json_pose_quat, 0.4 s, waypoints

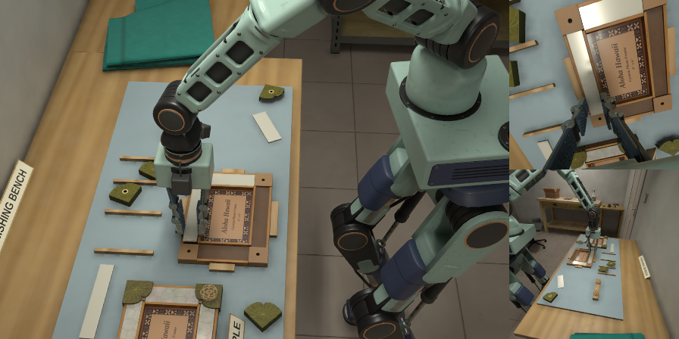R 513 122 51, 1 6 -100, -99 16 0, 26. Base. Camera 457 893 1037, -6 -67 -74, -100 10 -1
{"arm": {"position": [0.513, 0.122, 0.051], "rotation": [0.025, -0.646, 0.763, 0.019], "gripper": 0.026}, "base": [0.000, 0.000, 0.000]}

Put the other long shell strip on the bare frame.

{"arm": {"position": [0.512, 0.122, 0.051], "gripper": 0.036}}
